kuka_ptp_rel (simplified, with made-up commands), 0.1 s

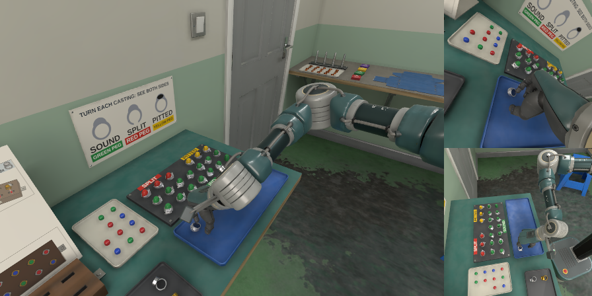R joints 81 34 -99 109 42 -88 106, 545 -70 40, 0 0 -100, 91 -42 0, 19, tips 15 23 125, 15 70 126, 6 43 74, -10 40 66, -21 39 60. Torso joints 667. Base. Camera 322 292 550, 35 -76 -55, -90 -43 1

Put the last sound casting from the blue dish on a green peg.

PTP_REL {A1 0.85, A2 -0.38, A3 -0.36, A4 -2.12, A5 1.30, A6 0.50, A7 0.54}
GRIP(19.0)
SET_torso({t1 0.8})
